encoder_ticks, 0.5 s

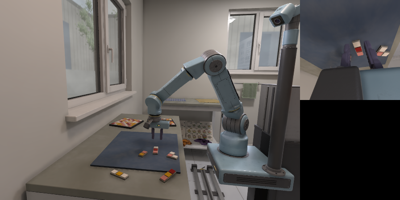R joints -49 34 -44 110 16 56 69, 507 137 64, 0 -1 -100, -100 8 0, 32. Torso joints 464. Base. Camera 413 978 386, 14 -98 -15, -99 -14 1
1489,2434,1547,3302,2227,2688,2829,32,464,0,0,2048

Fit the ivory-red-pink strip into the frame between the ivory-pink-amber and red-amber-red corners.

1459,2462,1591,3275,2243,2669,2823,32,464,0,0,2048
